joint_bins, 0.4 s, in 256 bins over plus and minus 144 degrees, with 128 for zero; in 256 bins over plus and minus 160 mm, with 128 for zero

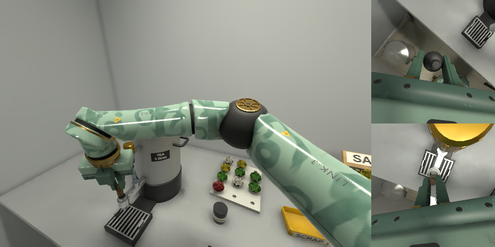R joints 122 1 -100 76 -116 99 -126, 578 43 944, 25 -4 -97, -18 -98 -1, 12. L joints 94 68 -56 127 121 -113 79, 497 281 988, 42 -11 -90, -26 -97 0, 35. Torso joints 200. Base. Head -20 23. Camera 217 -32 1268, 86 -31 -39, -34 -94 0

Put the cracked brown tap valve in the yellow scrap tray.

131 135 131 146 126 132 140 0 128 128 128 128 128 128 128 55 128 128 128 128 128 128
